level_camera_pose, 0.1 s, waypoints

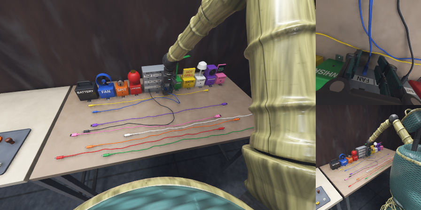R 64 546 711, -3 99 12, -98 0 -20, 46. Base. Head -13 44. Camera 590, 0 70 71, 100 0 0
R516637428497599512402500480046 B500500500 E500500

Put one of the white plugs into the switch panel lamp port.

R518630419497599512402500480046 E500499
